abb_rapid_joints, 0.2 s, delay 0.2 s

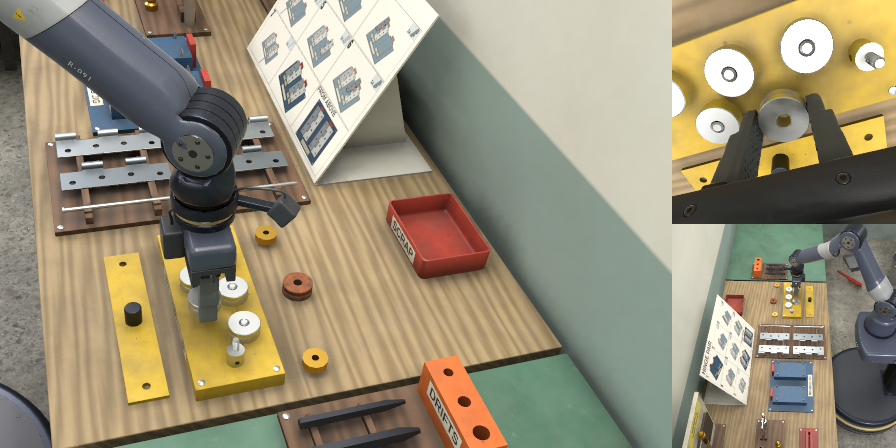R joints 28 44 81 0 55 -27, 491 -231 56, -1 0 -100, -2 -100 0, 37. Torso joints 464. Base. Camera 367 -879 719, 30 71 -64, 95 -31 10
MoveAbsJ [28.2,44.4,81.2,-0.3,54.6,-26.8], vmax, fine, tool0;
g_MoveTo 37.2;
Set_torso [463.7];
Set_base [0.0,0.0,0.0];

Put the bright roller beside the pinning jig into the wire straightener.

MoveAbsJ [28.1,45.2,81.5,-0.3,53.4,-26.8], vmax, fine, tool0;
g_MoveTo 27.7;
